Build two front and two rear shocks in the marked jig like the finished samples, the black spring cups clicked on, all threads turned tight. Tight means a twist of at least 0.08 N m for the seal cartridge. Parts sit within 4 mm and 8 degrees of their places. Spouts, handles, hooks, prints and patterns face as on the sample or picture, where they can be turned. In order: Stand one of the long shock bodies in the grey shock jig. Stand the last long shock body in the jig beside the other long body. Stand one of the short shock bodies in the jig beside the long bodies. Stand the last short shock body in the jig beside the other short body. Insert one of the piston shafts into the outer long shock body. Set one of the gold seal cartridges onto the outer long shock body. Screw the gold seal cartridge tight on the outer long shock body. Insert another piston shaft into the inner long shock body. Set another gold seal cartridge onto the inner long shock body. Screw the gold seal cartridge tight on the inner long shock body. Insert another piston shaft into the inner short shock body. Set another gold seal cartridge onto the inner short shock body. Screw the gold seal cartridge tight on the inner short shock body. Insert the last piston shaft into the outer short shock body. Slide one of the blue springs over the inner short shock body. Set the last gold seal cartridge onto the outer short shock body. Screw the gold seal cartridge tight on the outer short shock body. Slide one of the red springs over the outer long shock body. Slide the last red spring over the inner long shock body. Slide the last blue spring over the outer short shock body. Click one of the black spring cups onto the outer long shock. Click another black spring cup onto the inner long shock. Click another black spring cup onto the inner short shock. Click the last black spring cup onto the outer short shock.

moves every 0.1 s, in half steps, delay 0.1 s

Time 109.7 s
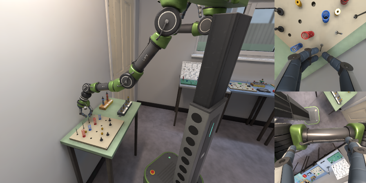C526 R599475527500600500437500578126t500425646i512574647m488574647e568497568 L401658462510599505410511458008t500513646i512488646m488488646e488570440

L502518499
Lt500494499i500504500m500504500
L504502499
Lt500494499i500505500
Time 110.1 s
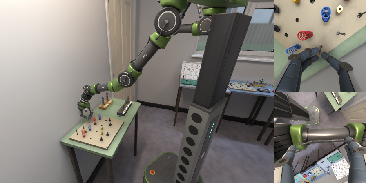C526 R598475527500600500437500578126t500425646i512574647m488574647e568497568 L401662462510599505410511458006t500512646i512488646m488489646e486569441

Lt500496500i500505500m500504500
Li500505500m500504500
Lt500499500i500501500m500499500
Lt500499499i500501499m500499500
hold
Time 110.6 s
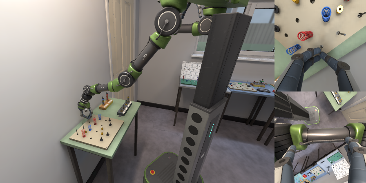C526 R599475527500600500437500578126t500425646i512574647m488574647e568497568 L401662462510599505410511458000t500507646i512493647m488494646e486569441

Lt500497499i500503499m500501500
hold
L502492499
L502478499
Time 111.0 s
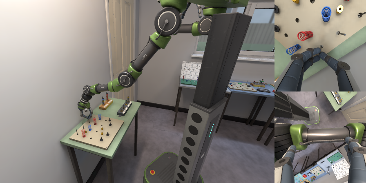C526 R598475527500600500437500578126t500425646i512574647m488574647e568497568 L401662462510599505410511458000t500506645i512492647m488493646e486569441

L502456499
L504426499
L515410510
L541412534
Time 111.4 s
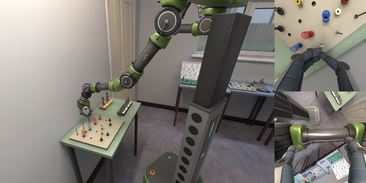C526 R598475527500600500437500578126t500425646i512574647m488574647e568497568 L401656462510599505410511457000t500506645i512492647m488494646e489571440

L567426560
L587446579
L595460587
L598472591
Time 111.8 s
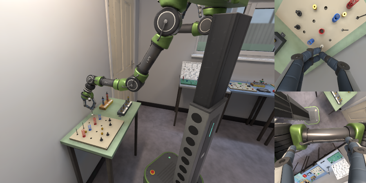C526 R598475527500600500437500578126t500425646i512574647m488574647e568497568 L410643470510599505410511458000t500506645i512492647m488494646e499576440

L598478591
L598482589
L598484591
L597486591
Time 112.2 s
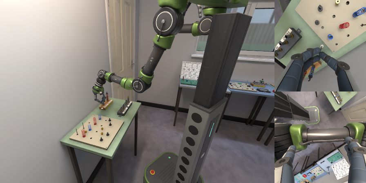C526 R599475527500600500437500578126t500425646i512574647m488574647e568497568 L425639485509599505410511458000t500506645i512492647m488494646e509579442

L598488591
L598490591
L598490591500502500500
L598492591
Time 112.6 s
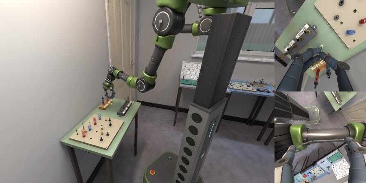C526 R599475527500600500437500578126t500425646i512574647m488574647e568497568 L444636503510599504410511458000t500506645i512492647m488494646e515580446

L596494589
L595498587
L588500581
L578504569
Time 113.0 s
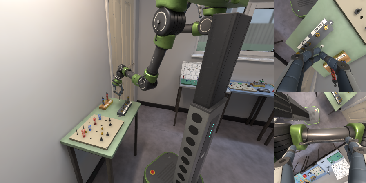C526 R599475527500600500437500578126t500425646i512574647m488574647e568497568 L460635519509600504410510458000t500506645i512492647m488494646e519580451

L559506554
L541510534
L522508521
L510504507
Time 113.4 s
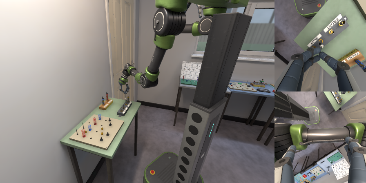C526 R599475527500600500437500578126t500425646i512574647m488574647e568497568 L472637530509599504410510458000t500506645i512492647m488494646e521578457

hold
hold
hold
hold
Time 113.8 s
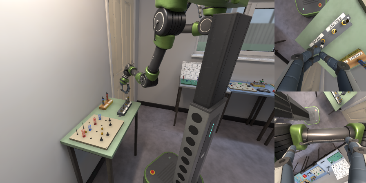C526 R599475527500600500437500578126t500425646i512574647m488574647e568497568 L473637531510599504410511458000t500506645i512492647m488494646e521578457

hold
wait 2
L501504496499500498500
L500508494499500496500
L500512494498500494500
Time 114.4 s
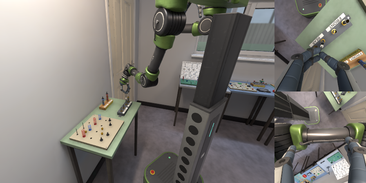C526 R599475527500600500437500578126t500425646i512574647m488574647e568497568 L473638531510599504410511458000t500506645i512492647m488494646e521578457

L500512494
L501512496499498496500
L501514496
L501514498
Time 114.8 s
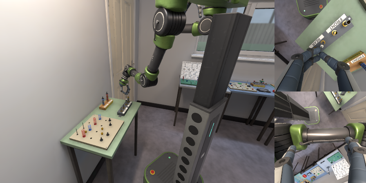C526 R599475527500600500437500578126t500425646i512574647m488574647e568497568 L473640530513599503410513458000t500506645i512492647m488494646e520577458

L501514498
L501518498
L501522498
L501526498
